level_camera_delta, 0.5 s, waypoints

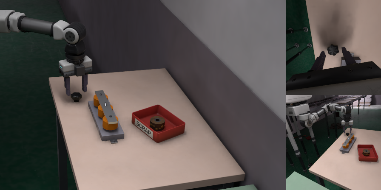R -199 835 1542, 1 100 0, 86 -1 51, 54. Camera 882, 3 48 88, 100 -5 0

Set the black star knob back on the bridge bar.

R500525499500500500494
